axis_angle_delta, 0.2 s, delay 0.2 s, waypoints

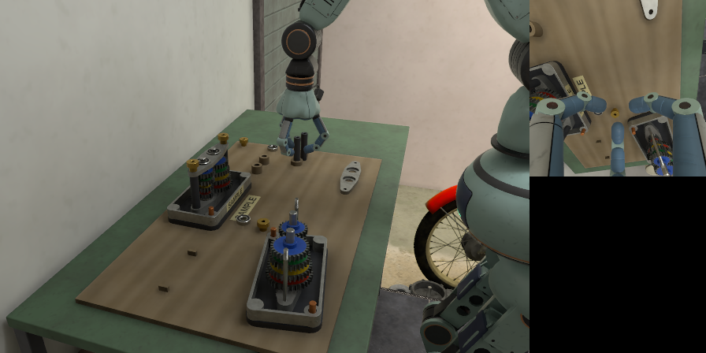R 452 48 921, 2 3 -100, -71 71 1, 34, tips 0 -25 133, 21 12 132, -21 12 132. Base. Camera 197 990 1353, 30 -84 -45, -94 -33 -1

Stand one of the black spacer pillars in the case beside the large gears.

position: 2.3 -9.5 -1.6; rotation: 0.12 -0.85 0.51 1.8; thumb: 0.0 0.1 -0.1; index: -0.1 0.0 0.0; middle: 0.1 0.1 0.0
base: 0.0 0.0 0.0
